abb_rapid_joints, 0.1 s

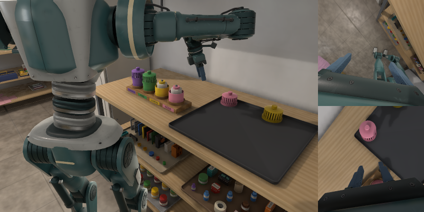R joints 88 71 -101 106 -110 84 -68, 437 -416 159, 8 -28 -96, -96 -28 0, 44. L joints -21 116 22 137 -74 72 -126, 302 284 257, 0 0 -100, 0 -100 0, 110. Torso joints 475. Base. Camera -576 -379 502, 88 16 -45, 16 -99 -2
T_ROB_R: MoveAbsJ [88.1,70.5,-101.1,106.4,-110.5,84.1,-67.5], vmax, fine, tool0;
T_ROB_R: g_MoveTo 43.7;
T_ROB_L: MoveAbsJ [-21.4,115.6,21.7,137.1,-74.5,71.7,-126.0], vmax, fine, tool0;
T_ROB_L: g_MoveTo 110.0;
Set_torso [474.9];
Set_base [0.0,0.0,0.0];

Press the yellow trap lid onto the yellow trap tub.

T_ROB_R: MoveAbsJ [87.0,77.7,-100.9,104.8,-111.4,80.8,-75.3], vmax, fine, tool0;
T_ROB_L: MoveAbsJ [-21.4,115.7,21.7,137.1,-74.5,71.7,-125.9], vmax, fine, tool0;
Set_base [-0.1,0.0,0.0];
